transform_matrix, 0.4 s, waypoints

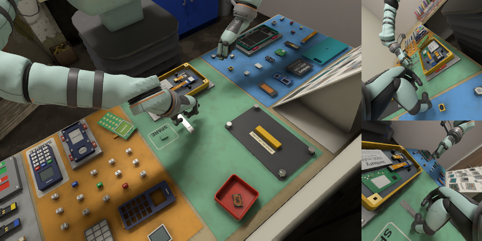R 460 -55 17, 0 0 -100, 0 100 0, 11, tips 14 23 90, 15 56 92, 5 36 62. L 376 166 71, 0 0 -100, -26 97 0, 9, tips 14 -24 90, 15 -55 92, 5 -36 62. Base. Camera 771 -242 500, -53 28 -80, 57 82 -9
right matrix: -1.000 0.001 -0.001 0.460 0.001 1.000 0.003 -0.055 0.001 0.003 -1.000 0.017; gripper: 0.011; thumb: 0.014 0.023 0.090; index: 0.015 0.056 0.092; middle: 0.005 0.036 0.062
left matrix: -0.966 -0.258 -0.001 0.376 -0.258 0.966 0.002 0.166 0.000 0.002 -1.000 0.071; gripper: 0.009; thumb: 0.014 -0.024 0.090; index: 0.015 -0.055 0.092; middle: 0.005 -0.036 0.062
base: 0.000 0.000 0.000

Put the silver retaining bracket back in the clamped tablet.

right matrix: -1.000 0.027 -0.002 0.461 0.027 1.000 0.003 -0.056 0.002 0.003 -1.000 -0.003
left matrix: -0.966 -0.258 -0.001 0.376 -0.258 0.966 0.002 0.166 0.000 0.002 -1.000 0.070; thumb: 0.014 -0.024 0.091; index: 0.015 -0.054 0.092
